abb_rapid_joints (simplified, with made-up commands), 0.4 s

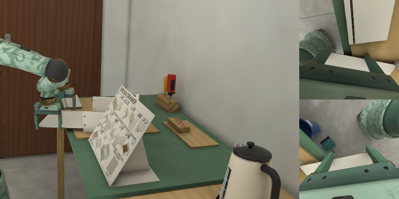R joints 84 43 -116 122 83 -81 56, 339 -186 20, 1 -3 -100, -82 58 -3, 100. L joints 75 13 -93 76 94 -91 -32, 502 42 24, 6 1 -100, 82 -58 4, 100. Torso joints 343. Base. Camera -136 -1708 644, 55 79 -28, 83 -55 7
T_ROB_R: MoveAbsJ [83.8,43.4,-116.5,122.1,83.4,-80.6,55.6], v10, fine, tool0;
T_ROB_R: g_MoveTo 99.8;
T_ROB_L: MoveAbsJ [74.5,12.9,-92.8,75.7,94.4,-91.4,-31.7], v10, fine, tool0;
T_ROB_L: g_MoveTo 99.6;
Set_torso [342.8];
Set_base [0.0,0.0,0.0];

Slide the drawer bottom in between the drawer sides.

T_ROB_R: MoveAbsJ [84.5,44.5,-115.9,121.5,83.6,-79.8,52.7], v30, fine, tool0;
T_ROB_L: MoveAbsJ [74.5,11.0,-92.0,73.8,96.8,-91.6,-31.7], v40, fine, tool0;
Set_base [0.0,0.1,0.0];
